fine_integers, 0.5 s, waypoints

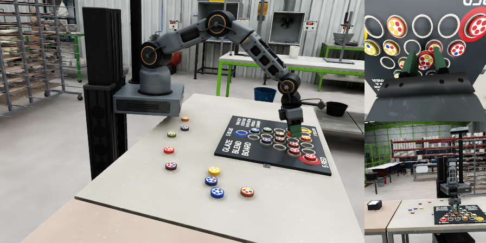R 633 -207 69, 27 -2 -96, -8 -100 0, 36. Base. Camera 253 -1229 464, -5 94 -35, 100 7 4
63270,-20666,6927,31026,-1254,4207,3598,0,0,0

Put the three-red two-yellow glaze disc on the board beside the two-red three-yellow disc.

69360,-21366,5771,30612,-3757,4278,2582,15,0,-1
